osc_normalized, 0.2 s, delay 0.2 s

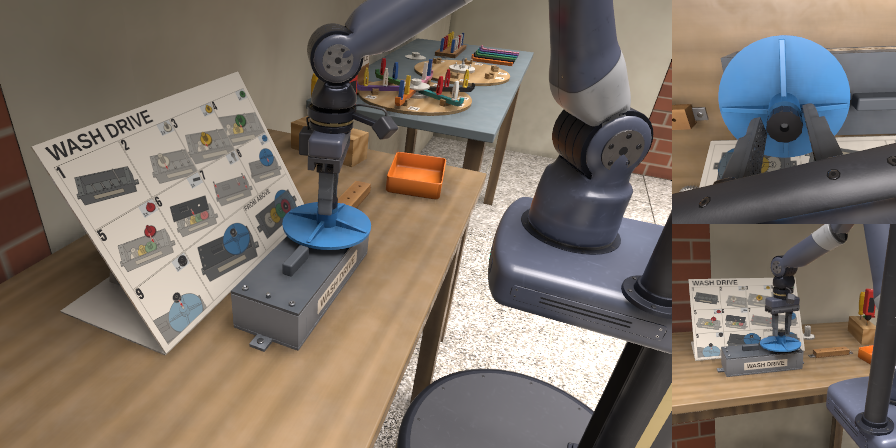R 431 224 127, 0 0 -100, -26 97 0, 39. Base. Camera 154 855 493, 33 -79 -51, -91 -41 4

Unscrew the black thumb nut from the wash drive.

[0.002, -0.003, 0.001, -0.001, 0.000, -0.660, 0.30, 0.000, 0.000, 0.000]
